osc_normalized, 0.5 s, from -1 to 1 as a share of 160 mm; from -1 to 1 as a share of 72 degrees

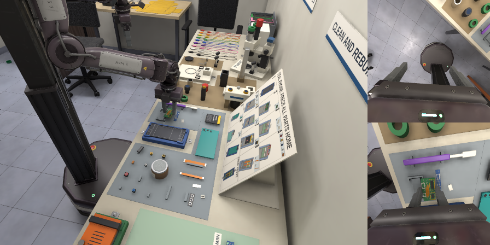R 380 -206 36, 0 -1 -100, 83 -56 1, 33. L 268 149 236, 0 0 -100, 0 -100 0, 110. Base. Camera 200 -932 652, 24 70 -68, 95 -30 2

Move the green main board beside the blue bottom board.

[-0.156, 0.090, -0.064, -0.001, -0.001, 0.024, 0.44, 0.002, 0.001, -0.001, 0.000, 0.000, 0.000, -1.00, 0.000, 0.000, 0.000]
